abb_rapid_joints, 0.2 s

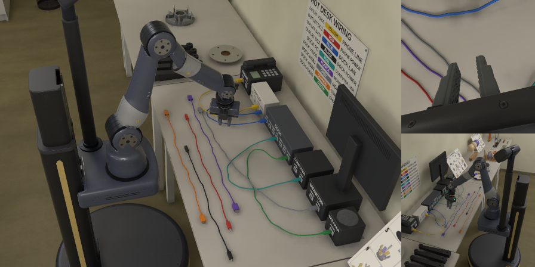R joints -6 27 102 18 44 -70, 468 92 77, 12 23 -96, 90 -44 1, 24. Torso joints 383. Base. Camera -38 -1305 1280, 21 73 -65, 96 -26 2
MoveAbsJ [-5.8,27.0,101.7,18.5,44.2,-70.3], vmax, fine, tool0;
g_MoveTo 24.0;
Set_torso [383.4];
Set_base [0.0,0.0,0.0];

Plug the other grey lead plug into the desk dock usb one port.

MoveAbsJ [-15.2,27.3,101.6,18.4,44.3,-69.3], vmax, fine, tool0;
Set_base [0.1,-0.1,0.0];
